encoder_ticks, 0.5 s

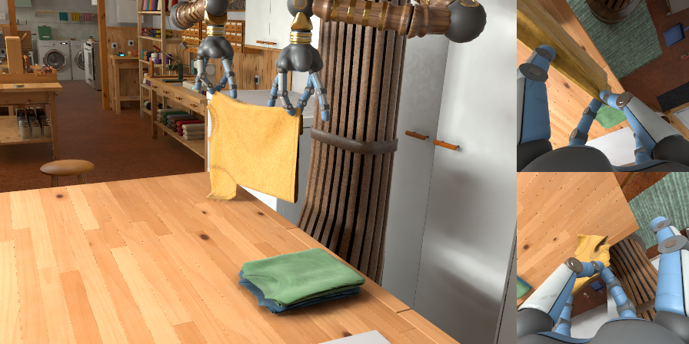R joints 40 63 -99 125 62 -98 -99, 486 -53 1201, 1 0 -100, -100 -7 -1, 0, tips 0 -10 177, 115 0 177, 1 5 173, -115 0 177. L joints 88 65 -104 132 62 -97 49, 453 376 1201, 0 0 -100, -100 -8 0, 0, tips 0 5 179, 115 0 177, 0 -15 179, -115 0 177. Torso joints 675. Base. Camera 1319 1535 1440, -52 -81 -28, -85 53 3
2500,2765,921,3471,2757,931,924,0,0,-10,177,115,0,177,1,5,173,-115,0,177,3055,2785,866,3551,2754,945,2610,0,0,5,179,115,0,177,0,-15,179,-115,0,177,675,0,0,2048

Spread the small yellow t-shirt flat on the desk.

2495,2833,902,3581,2818,940,1044,0,0,9,163,115,0,177,0,-17,157,-116,0,177,3101,2879,844,3662,2815,978,2677,0,0,-19,162,115,0,177,0,21,154,-115,0,177,674,0,0,2048
